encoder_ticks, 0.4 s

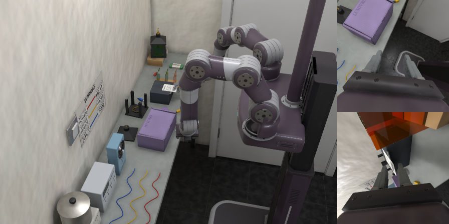R joints 50 88 18 63 -81 -68 -69, 498 -396 82, 84 42 -34, -37 0 -93, 29. L joints 3 30 44 108 106 36 -5, 362 77 179, 15 -55 -82, -97 -25 -1, 60. Torso joints 863. Base. Camera 143 1342 1382, 18 -75 -64, -97 -23 0
2620,3045,2252,2764,1124,1274,1267,29,2078,2390,2550,3277,3251,2453,1994,60,863,0,0,2048

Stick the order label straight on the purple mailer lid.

2620,3047,2250,2761,1123,1275,1272,0,2076,2391,2548,3276,3250,2452,1997,60,863,0,0,2048
